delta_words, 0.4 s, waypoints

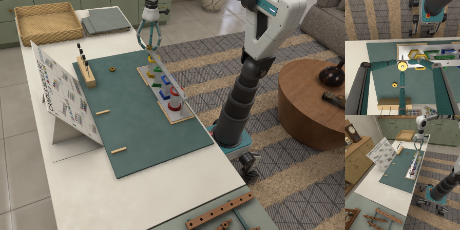R -40 729 1141, 0 100 0, -10 0 -100, 40, tips 0 -27 200, 23 13 200, -23 13 200. Base. Camera 1664, 7 73 68, 99 -10 0

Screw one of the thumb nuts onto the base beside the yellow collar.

R right 1 ccw 57 open 1t500500500i500500500m500500500 B500500500
